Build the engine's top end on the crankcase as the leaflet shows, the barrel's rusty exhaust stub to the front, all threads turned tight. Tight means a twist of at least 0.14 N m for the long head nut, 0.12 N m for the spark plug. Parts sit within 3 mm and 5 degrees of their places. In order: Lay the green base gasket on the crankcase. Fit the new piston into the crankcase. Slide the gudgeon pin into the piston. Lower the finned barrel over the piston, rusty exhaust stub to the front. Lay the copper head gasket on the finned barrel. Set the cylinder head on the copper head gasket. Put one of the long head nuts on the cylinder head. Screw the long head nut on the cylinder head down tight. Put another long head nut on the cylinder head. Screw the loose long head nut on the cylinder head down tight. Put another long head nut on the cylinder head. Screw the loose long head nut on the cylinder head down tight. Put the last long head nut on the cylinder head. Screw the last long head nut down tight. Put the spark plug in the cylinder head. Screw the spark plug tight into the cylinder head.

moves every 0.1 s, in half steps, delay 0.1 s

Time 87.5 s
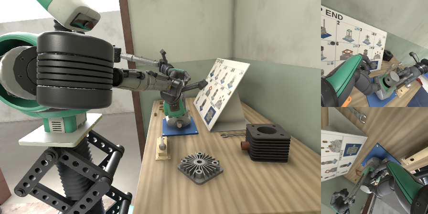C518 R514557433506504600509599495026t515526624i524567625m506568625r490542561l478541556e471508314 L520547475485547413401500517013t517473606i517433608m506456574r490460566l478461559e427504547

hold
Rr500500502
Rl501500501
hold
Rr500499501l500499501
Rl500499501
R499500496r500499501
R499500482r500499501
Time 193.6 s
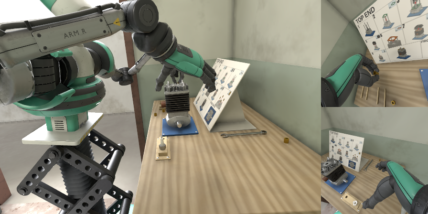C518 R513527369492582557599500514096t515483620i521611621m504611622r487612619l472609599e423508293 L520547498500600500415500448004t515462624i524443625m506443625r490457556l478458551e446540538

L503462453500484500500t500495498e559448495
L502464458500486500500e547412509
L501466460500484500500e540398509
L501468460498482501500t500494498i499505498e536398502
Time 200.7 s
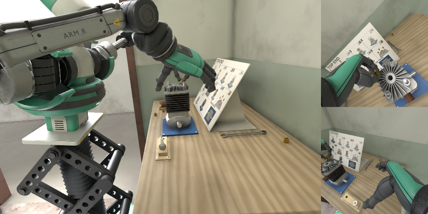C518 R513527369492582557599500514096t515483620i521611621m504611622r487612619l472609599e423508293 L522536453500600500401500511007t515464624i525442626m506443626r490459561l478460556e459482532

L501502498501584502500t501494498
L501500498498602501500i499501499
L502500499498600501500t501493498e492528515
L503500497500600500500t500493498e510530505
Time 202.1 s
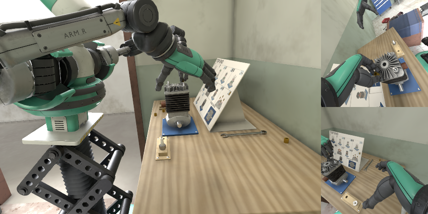C518 R513527369492582557599500514096t515483620i521611621m504611622r487612619l472609599e423508293 L522536453499600499479501598006t515465624i524442626m506444624r490459561l478460556e462497535

L499500496502514499500m501500500
L499498498502556499500
L501498498502596499500
L501498498500614500500t500490496
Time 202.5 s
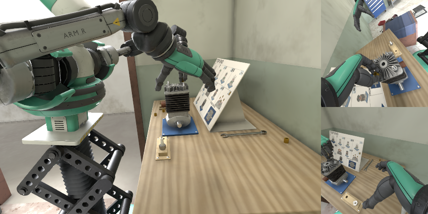C518 R512527369492582557599500514096t515483620i521611621m504611622r487612619l472609599e423508293 L522536453500600500505500600006t514463624i524442626m506443625r490459561l478460556e468498531

L501498498500616500500m500501500e577504421
L499498496500618500500
L497498497502604499500t499495497i499498499m500497500e559492418
L497498497502562501500t499500498i499494499m500493500r500501502l501500501
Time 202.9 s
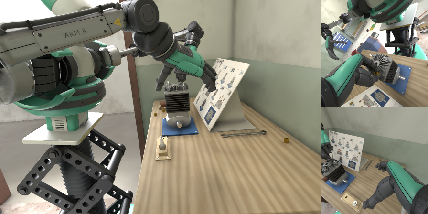C518 R513527369492582557599500514096t515483620i521611621m504611622r487612619l472609599e423507293 L523536453500600498577501564006t514463624i525441626m506443625r490459561l478460556e481499515

Lt500502499i499493499m500491500r500500502l501501502
Lt500503499i499495499m500495500r500500502l501501503
Lt500503500i500499500m500499500r500500502l500500502
Lt501503500i500501500r500500502l500500502
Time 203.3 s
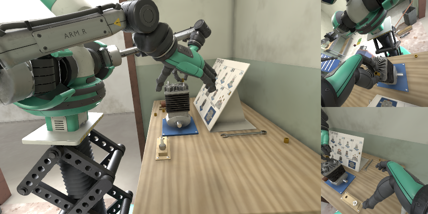C518 R513527369492582557599500514096t515483620i521611621m504611622r487612619l472609599e423508293 L522536453499600499587501550016t514466623i523434625m506435625r490459563l479461558e483499513

Lt501504501
Lt501503502i500501500r500501501
Lr500501501
Lt500501501
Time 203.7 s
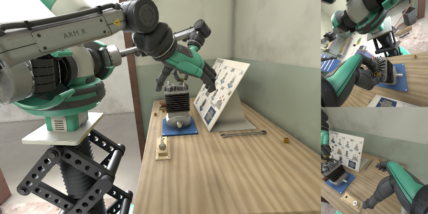C518 R513527369492582557599500514096t515483620i521611621m504611622r487612619l472609599e423508293 L522536453499600499587501550020t515470624i523435625m506435625r490460565l479461560e483499513

hold
hold
L500500500502454499500
L500502500502408499500e450500571
L497500503500386500500
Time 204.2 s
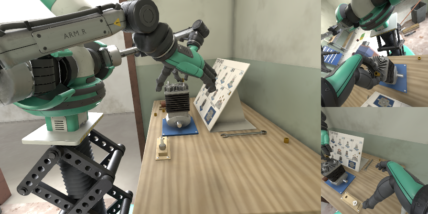C518 R513527369492582557599500514096t515483620i521611621m504611622r487612619l472609599e423508293 L523536452500600501574500567020t515471624i523435625m506435625r490460566l479461560e482499515

L497498503498384499500
L498498501499384498500e424492573
L498498499500384500500
L498498499498388499500
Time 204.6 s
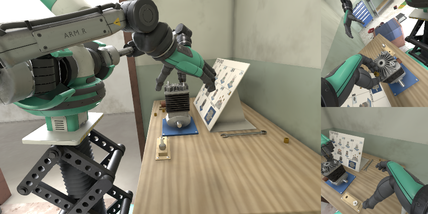C518 R513527369492582557599500514096t515483620i521611621m504611622r487612619l472609599e423508293 L522536453500600501501499600020t515471624i523435625m506435625r490460566l479461560e468498531

L498500499498392499500
L499500498499394498500e462478520
L499500498499398498500
L499498498499398498500
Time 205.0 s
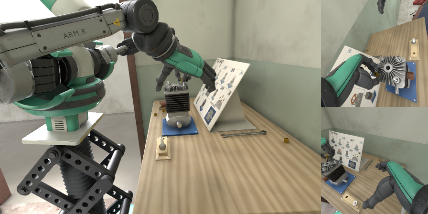C518 R513527369492582557599500514096t515483620i521611621m504611622r487612619l472609599e423508293 L522536453499600500430499572020t515471624i523435625m506435625r490460566l479461560e457495538

L499498498500396500500e522460475
L499500498500392500500t500496500i500504500m500504500
L500500500500388500500t500495500m500505500
L500500500502386499500t500495500i500505500m500505500e564448420
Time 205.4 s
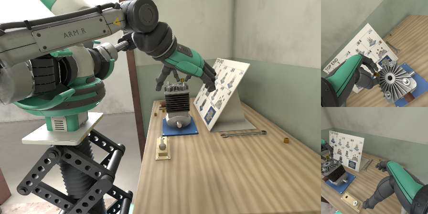C518 R513527369492582557599500514096t515483620i521611621m504611622r487612619l472609599e423508293 L522536453499600499400499494014t515468624i524438625m506438625r490460566l479461560e463485530

L500498500502384501500t500496500i500505500m500504500
L499498498502418501500t501493498i500503499m500503499r500500499l500500499e544464431
L499500498502504501500t502483494i499507497m499507496r500500497l500500498
L498500501502578501500t502481492i499507497m499509495l501500497
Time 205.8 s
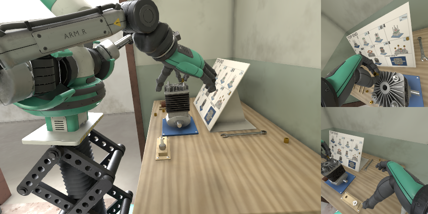C518 R513527369492582557599500514096t515483620i521611621m504611622r487612619l472609599e423508293 L522536452500600499417499444007t515464624i523443625m506441625r490460565l479461559e472479518

L499500504500610500500t503482492m499510495r500500497e439544583
L501498504500614500500t501480492i498507498m500511495r500500497l501499497
L502498501500612500500t500479491i498508497m500511495r500500497
L502498499500608500500i498509496r500500497l500500498
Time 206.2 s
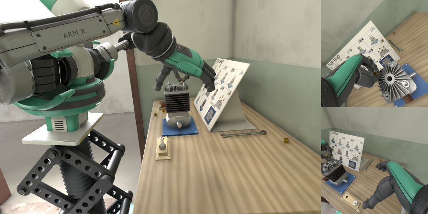C518 R512527369492582557599500514096t515483620i521611621m504611622r487612619l472609599e423508293 L522536453499600501403499526003t518462623i523444624m506443624r490460561l479460555e459489535

L502498501498604501500t498480491i499508496m500510495r500500497l500500498e474534526
L502498501498604501500t497482492i499506497m500508496l500500498
L504496501498604501500t497483493i499505498r500499498l500499498
L504496499498606501500t496484493m499507496
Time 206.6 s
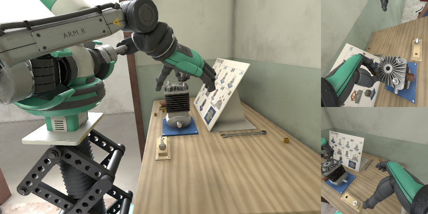C518 R512527369492582557599500514096t515483620i521611621m504611622r487612619l472609599e423508293 L522537453499600501439499579003t518462623i523445624m506443624r491460558l479460553e457494538

L504496499496608501500t496484494r499499499l500499499
L504496499496614501500
L504496499498616501500
L503496497498618501500t495484493i499507497r500499499l500499499
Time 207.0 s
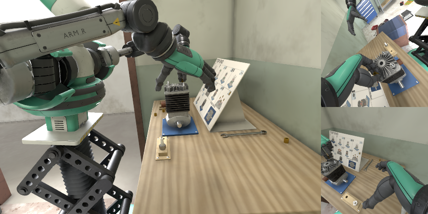C518 R512527369492582557599500514096t515483620i521611621m504611622r487612619l472609599e423508293 L522537453500600501513499599004t518462623i523444624m505442624r490459557l478459552e466499533

L503496497498618501500e575502417
L503496495499618502500t495485494i498506498m500508497e565490412
L501494496499560502500t498493497i499503499m500504498
L500496494499470502500t502500500i500499500m500501500r500501501l500501501
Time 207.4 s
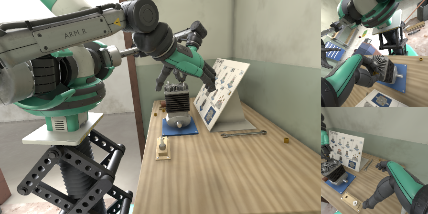C518 R513527369492582557599500514096t515483620i521611621m504611622r487612619l472609599e423508293 L522537453500600500580500560004t516462623i523444624m505442624r490458556l478458551e480500517

L499496496500406500500t501501500i500499500m500499500e451496565
L497496497500386500500t501501500i500499500m500497500
L497498497500384500500t500501500i500499500m500497500e426492574
L499500496498384501500t500502500i500498500m500497500
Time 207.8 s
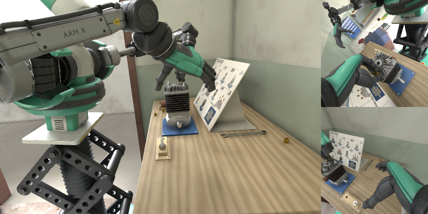C518 R512527369492582557599500514096t515483620i521611621m504611622r487612619l472609599e423508293 L522536453500600501519499598010t517465624i524441624m505440624r490459557l478459552e469498530

L499500498498388499500i500497499
L498498499498392499500i500499500m500499500e440480537
L498498499500394500500t501499499
L498498499500396500500
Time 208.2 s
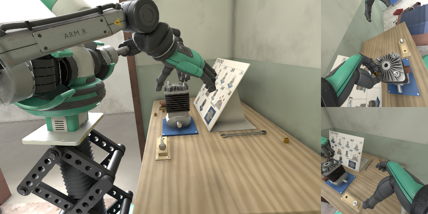C518 R513527369492582557599500514096t515483620i521611621m504611622r487612619l472609599e423508293 L522536453499600500443500582013t517467624i524439624m505438624r490459557l478459552e457495538

L499500498500398500500t500502500r500500502l501500501
L501500498500396500500i500499500
L502500499500394500500t498502501i500499501m501500501r500500508l501502507e533458465
L500500500502390499500t498498501i500502501m501503501
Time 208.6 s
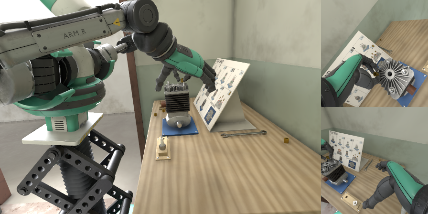C518 R513527369492582557599500514096t515483620i521611621m504611622r487612619l472609599e423508293 L522537452499600499402499522015t517468624i524439625m505438624r490460561l479460554e459489535

L500500500502386499500l500501505e560444428
L500500500502384499500t499496500i500504500m500504500r500500502
L500500500502394501500t500494498i499503499m500503499e559458411
L499498498502466501500t502483494i498508497m500507496r500500497l500499498
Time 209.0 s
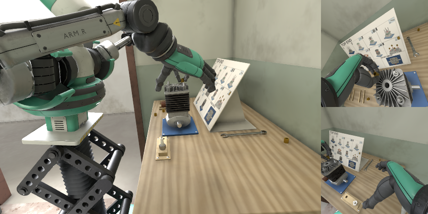C518 R513527369492582557599500514096t515483620i521611621m504611622r487612619l472609599e423508293 L522537452500600499416499446008t515465624i524442625m506442625r490460566l479461559e471479519

L500498500502552501500t503478491i498510496m500510495l501500497
L499498504501602502500t503478492m499511495l501499497e444538579
L499498504500614500500t503478491i498509497r500500497l501499498
L502498501500612500500t501479491i498508497l500500498
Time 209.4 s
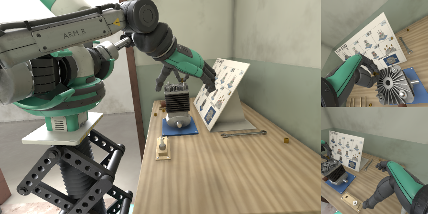C518 R512527369492582557599500514096t515483620i521611621m504611622r487612619l472609599e423508293 L521537453499600500400499498003t517462623i524444624m505443624r490460562l479460556e463485531

L504498499500608500500t499483493i498507497m500508496r500500497l500500498
L504498499500606500500t498486495m501506497r500500497l500500498e468536533
L504498499498604501500t497488496i499505498m501504498l500499498
L504496499498602501500t497489496r500499497l500499498
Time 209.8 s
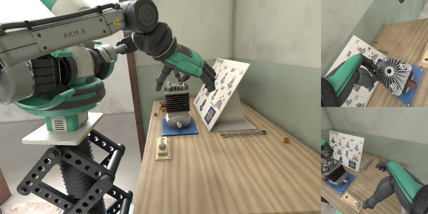C518 R513527369492582557599500514096t515483620i521611621m504611622r487612619l472609599e423508293 L522537453500600501421499561003t518462624i523444624m505444624r490460559l479460554e457492538

L503496497498604501500t496490496i499504499m501503498l500499498
L503496497498606501500t496491496i499503499
L503496497499612502500t496491497r499499499l500499499
L503496497499616502500
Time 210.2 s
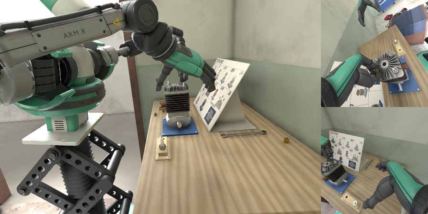C518 R513527369492582557599500514096t515483620i521611621m504611622r487612619l472609599e423508293 L522537453500600501484499599004t516463623i524443625m506443624r490459557l478459551e461497536

L501496496499618502500t498488496i499506498m500505498r499498499
L501496496499618502500
L501496496499618502500i498507498m500506498e570494412
L499496496499604502500t499492497i499504498m500504498
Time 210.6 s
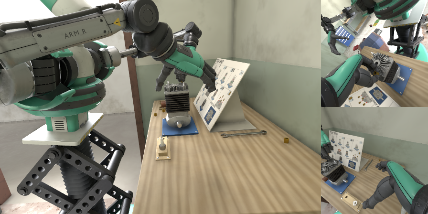C518 R513527369492582557599500514096t515483620i521611621m504611622r487612619l472609599e423508293 L523537453501600500570500571004t515462623i524443625m506443625r489457556l478458551e479500519

L497496497499562502500t500499499i500501499m500501499r500501500e529488452
L497496497t500501500i500499500m500500499
L498496499501504502500t500502500m500498500
Lt500502500i500498500m500497500
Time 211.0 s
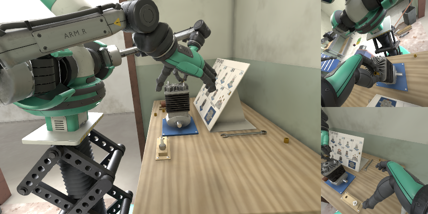C518 R513527369492582557599500514096t515483620i521611621m504611622r487612619l472609599e423507293 L523536453500600499587501550007t515464624i525442625m506442624r490458556l478458551e483499513

Lt500502500i500498500m500497500
Lt500503500i500496500m500496500
hold
Lt500503500r500500503l500500502
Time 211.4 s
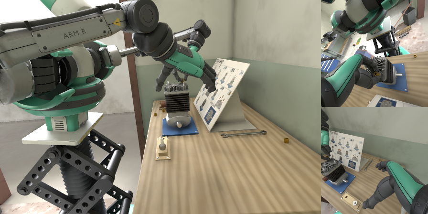C518 R513527369492582557599500514096t515483620i521611621m504611622r487612619l472609599e423507293 L522536453499600500587501550014t515467624i524438625m506438624r490458556l478458551e483499513

Li499498500m500498500r500501504l501502505
Lr500502507l501503504
Lt500501501m500499501l501502505
Lt500501501r500500504l500500503
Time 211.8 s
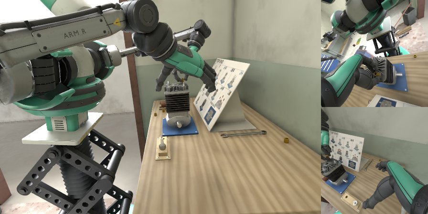C518 R513527369492582557599500514096t515483620i521611621m504611622r487612619l472609599e423507293 L522536453499600500587501550018t515469624i524436625m506436625r490460562l479460556e483499513

Lr500500502l500500502
Lr500500502l500500502
Lr500500502
hold
L500498500500486500500
L500500500500444500500
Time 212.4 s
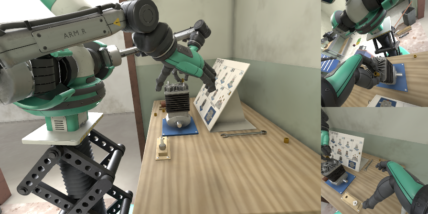C518 R513527369492582557599500514096t515483620i521611621m504611622r487612619l472609599e423507293 L522536453499600500586501550019t515470625i523436625m506436625r490460566l478460559e483499513

L498500501502406499500e450502571
L497500503500388500500
L496498501499384498500e427492578
L498498499499382498500
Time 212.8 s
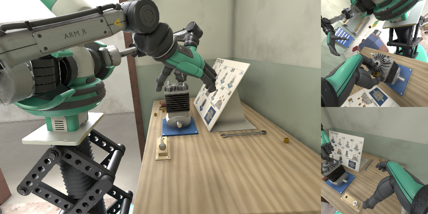C518 R513527369492582557599500514096t515483620i521611621m504611622r487612619l472609599e423508293 L522537453500600501547500588019t515470625i523436625m506436625r490460566l478460560e475499524

L498498499498384499500
L498500499498388499500e437486542
L499500498499394498500
L499498498499396498500
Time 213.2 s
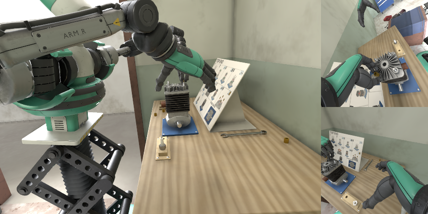C518 R513527369492582557599500514096t515483620i521611621m504611622r487612619l472609599e423507293 L522537453499600501457499590019t515470625i523436625m506436625r490460566l478460560e458496538

L498500501500398500500
L499498498500398500500e507468488
L499500498499396498500
L499500498499392498500t500494500i500504500m500505500e541452454
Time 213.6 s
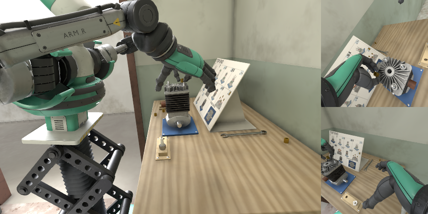C518 R513527369492582557599500514096t515483620i521611621m504611622r487612619l472609599e423508293 L522537453499600500408499538019t515470625i523436625m506436625r490460566l478460560e459490536

L500498500500388500500
L500498500502384501500t500495500i500504500m500506500e565442416
L500500500502384501500t500499499i501500500m500501499
L499500498502434499500t501492497i500502499m500503498r500500499l501500499
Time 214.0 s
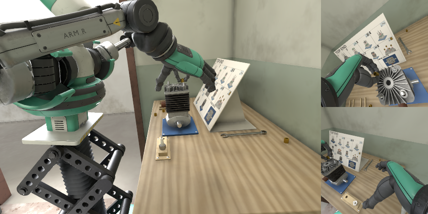C518 R513527369492582557599500514096t515483620i521611621m504611622r487612619l472609599e423507293 L522536453499600499409499460010t515466625i523440625m506441626r490460566l478460560e470480521

L499500498502522499500t502484495i499506498m499506497r500500497l501500497
L499498502502588501500t503478491i498510496m499511495e453528566
L499498504501612502500t504473488i498511496m499515493r500500497
L501498502500614500500t501475488m500513493r500500497l500500498
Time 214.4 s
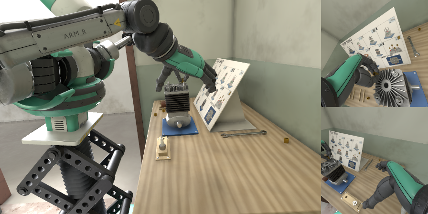C518 R512527369492582557599500514096t515483620i521611621m504611622r487612619l472609599e423508293 L522537452499600500402499480004t518462623i523444624m505442625r490460563l479460557e464484529

L502498501500610500500t499477490m500512494l500500498e448550557
L502498499500608500500t497479491i498509497m500511495r500500497l501499498
L502498499498604501500t496481492i499507497m500510495r500499497l501499498
L504498501498602501500t496483493i499506498m500508496l500499498e497524509
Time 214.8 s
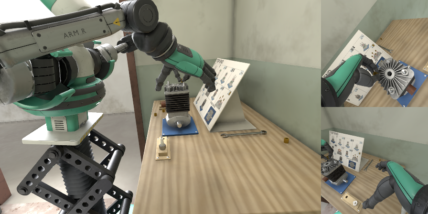C518 R513527369492582557599500514096t515483620i521611621m504611622r487612619l472609599e423508293 L522537453499600501412499547003t519462623i523444624m506443624r490460561l479460555e457492537

L504498501498604501500t495485494i499504498m500507497r500499497l500500498e520530496
L504496499498606501500t495488495i499503499m500506497l500500498
L504496499496610501500t494489496r500499498l500499498
L504496499496614501500
